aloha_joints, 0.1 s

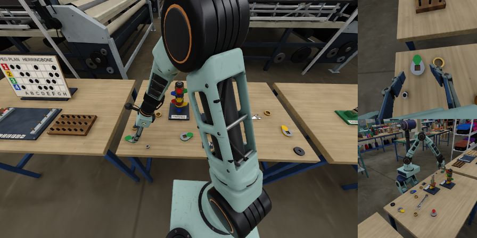R joints -34 29 4 117 53 31 -110, 341 396 915, -10 49 -87, 98 19 -1, 80. Torso joints 357. Base. Camera -5 140 1487, 62 3 -78, 5 -100 0
[-0.599, 0.507, 0.065, 2.046, 0.933, 0.547, -1.913, 0.58, 0.357, 0.000, 0.000, 0.000]

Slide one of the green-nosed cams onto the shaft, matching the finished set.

[-0.610, 0.522, 0.080, 2.035, 0.946, 0.526, -1.908, 0.58, 0.357, 0.000, 0.000, 0.000]
